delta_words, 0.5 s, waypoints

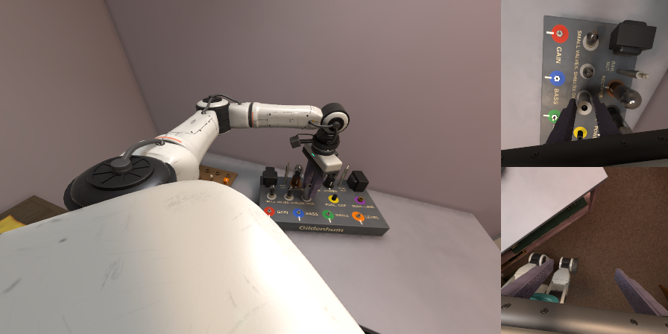R 352 244 -193, 0 100 0, 47 0 -88, 128. L 203 431 394, 0 100 0, -19 0 98, 34. Base. Head 62 40. Camera 1336, 0 64 77, 100 0 0

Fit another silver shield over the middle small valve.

R near 1 L left 30 up 50 away 10 cw 1 open 5 B500500500
